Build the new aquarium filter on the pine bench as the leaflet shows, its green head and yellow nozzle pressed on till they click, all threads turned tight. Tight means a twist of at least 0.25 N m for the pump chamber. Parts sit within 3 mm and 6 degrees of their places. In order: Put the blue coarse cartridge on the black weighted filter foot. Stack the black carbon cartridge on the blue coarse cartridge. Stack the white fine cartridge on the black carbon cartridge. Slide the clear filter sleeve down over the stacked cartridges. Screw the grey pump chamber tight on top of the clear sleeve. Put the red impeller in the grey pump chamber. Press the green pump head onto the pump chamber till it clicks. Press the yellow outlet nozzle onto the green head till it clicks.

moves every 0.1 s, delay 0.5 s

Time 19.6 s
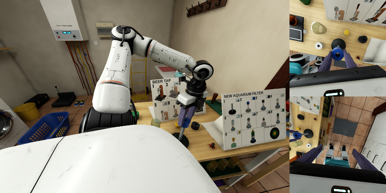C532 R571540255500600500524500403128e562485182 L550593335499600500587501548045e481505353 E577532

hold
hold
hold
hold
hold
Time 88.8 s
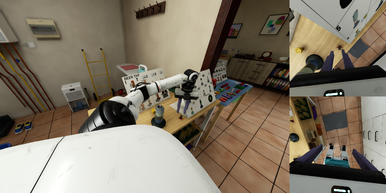C533 R571540255500600500524500403128e562485181 L565615379500600499598500481033e495564357 E577532

hold
hold
hold
hold
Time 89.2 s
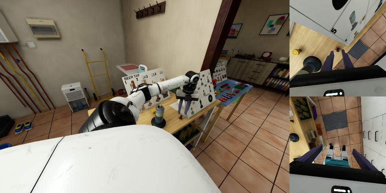C533 R571540255500600500524500403128e562485181 L567617380500600500598500481033e497565357 E577532

hold
L500504500
L500509500
L500516499
L500520499
L500518500
L500512501
hold
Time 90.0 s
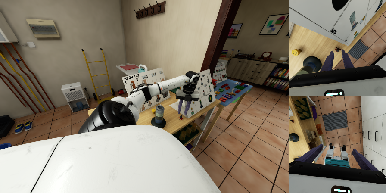C532 R571540255500600500524500403128e562485181 L567618380500600500598500481033e497565357 E577532

L500501500
L500500500500500500476
hold
hold
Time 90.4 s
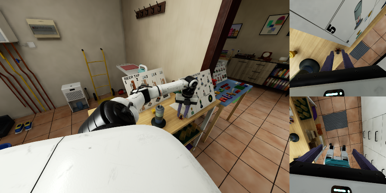C533 R571540255500600500524500403128e562485181 L567624379500600500598500481033e496567356 E577532

hold
hold
hold
L500500500500500500495
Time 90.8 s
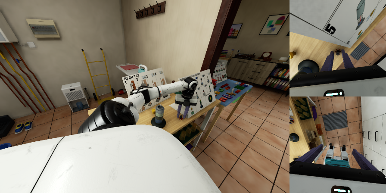C532 R571540255500600500524500403128e562485181 L567626380500600500598500481033e496568356 E577532

L500500500500500500504
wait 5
L500494500500500500505
L500485500
L498472499500499500500
L495461498500498500500
L488455497500498500500
L481454496500498500500e482475509
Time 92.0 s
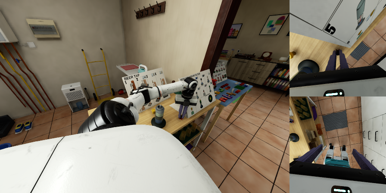C533 R571540255500600500524500403128e562485181 L567626380500600500598500481013e496567356 E577532

L474457495499498500500e475470510
L468461493499498500500
L462466491499498501500
L458470490499498501500
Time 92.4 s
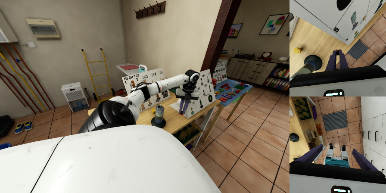C533 R571540255500600500524500403128e562485181 L566615379500600500598500482013e495564358 E577532

L456472490499498501500
L457474490499498500500
L459482490
L464492491
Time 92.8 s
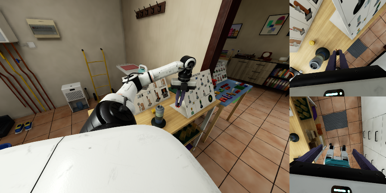C532 R571540255500600500524500403128e562485181 L555596377501600501599499486013e485553361 E577532

L474502494499499501500
L485507497
L493506499
L498502499499500500500
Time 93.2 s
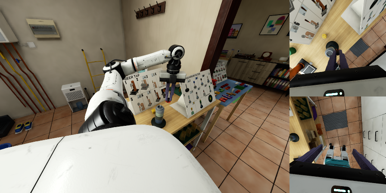C533 R571540255500600500524500403128e562485181 L534583372500600501599500489013e465537360 E577532

hold
hold
hold
hold
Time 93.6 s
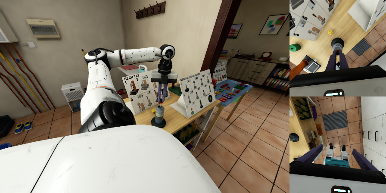C533 R571540255500600500524500403128e562485181 L524584370500600501599501490013e452524354 E577532

hold
L500504501
L501507501
L501508500
L500509500
L500514500
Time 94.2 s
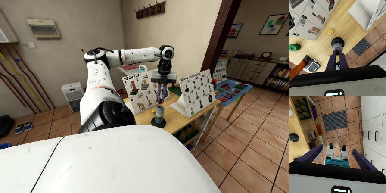C533 R571540255500600500524500403128e562485181 L524584369500600500599500490013e451523354 E577532

L500518500
L500516500
L500510500
L499505500
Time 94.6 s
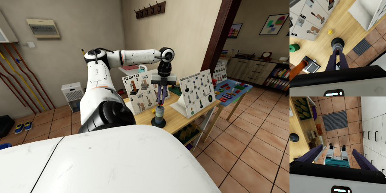C533 R571540255500600500524500403128e562485181 L525586370500600500599500490013e452524354 E577532

hold
L500500500
hold
L500500500500500500516
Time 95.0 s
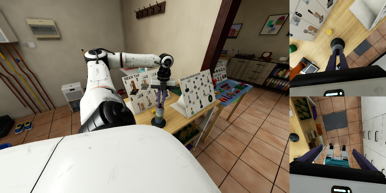C533 R571540255500600500524500403128e562485181 L525593370500600500599500490013e451523354 E577532

hold
hold
hold
hold
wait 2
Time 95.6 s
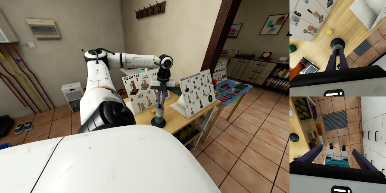C533 R571540255500600500524500403128e562485181 L524594370500600500599500490013e451523354 E577532

hold
L500493500500498500500
L499486501500496500540
L492478502500492500540
L482474503500488500540
L469485505500486500540
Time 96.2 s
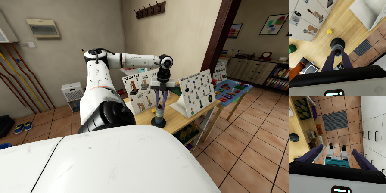C533 R571540255500600500524500403128e562485181 L524594370500600500599500490029e451523354 E577532

L458501507500485500540
L452512509500486500521e468487473
L451516509500487500500e469492473
L451518509500487500500
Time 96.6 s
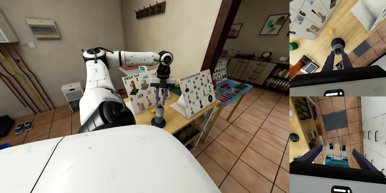C533 R571540255500600500524500403128e562485181 L524590370500600500600500494029e450522353 E577532

L450518509500487501500
L450517510500487501500
L451517510500487500500
L451517509500487500500
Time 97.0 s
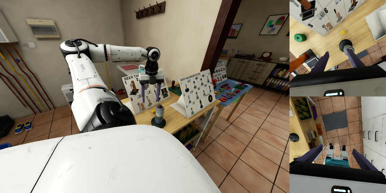C532 R571540255500600500524500403128e562485181 L506587373500600500598500518075e438515343 E577532

L450517509500487501500
L450517510500486501500e487505484
L451517510501487501500e488508486
L454516509501488501500
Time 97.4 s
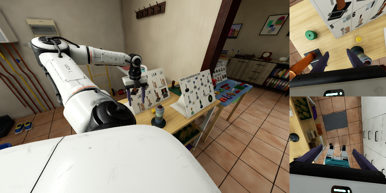C532 R571540255500600500524500403128e562485181 L484595377500600500593500537075e427512331 E577532

L459514507500489501500
L469510505500492500500
L481507504500495500500
L491503502
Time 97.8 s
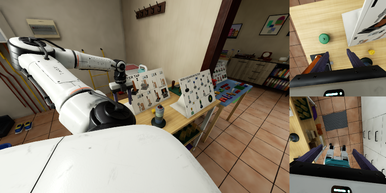C532 R571540255500600500524500403128e562485181 L463602381501600500583500555075e420513323 E577532

hold
hold
hold
hold
